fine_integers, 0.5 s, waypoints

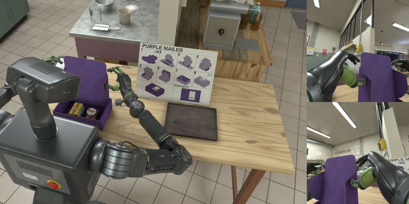R 515 18 226, 33 90 -27, 65 -1 76, 54, tips 16 13 124, 24 82 125, 6 82 125, -10 40 66, -22 39 60. L 496 273 225, 48 -83 -28, -64 -12 -76, 56, tips 16 -10 124, 24 -81 125, 6 -81 125, -10 -40 66, -22 -39 60. Base. Camera -393 -429 1051, 69 17 -70, 28 -96 5
51531,1843,22612,-11410,-20729,-17683,5364,1554,1320,12390,2381,8173,12542,639,8196,12495,-997,3992,6625,-2160,3914,6010,49606,27338,22503,13665,-20342,18403,5644,1573,-999,12423,2379,-8137,12527,582,-8150,12540,-987,-4015,6618,-2159,-3924,5997,0,0,0

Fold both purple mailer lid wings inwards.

52833,1863,20846,-12341,-16190,-14285,5424,1574,1223,12488,2373,8120,12568,555,8195,12564,-1004,4002,6584,-2091,3934,5963,50929,27560,20862,14149,-15414,15324,5252,1831,-1265,12430,2370,-8123,12572,677,-8142,12556,-993,-4030,6591,-2136,-3928,6010,5,-18,1
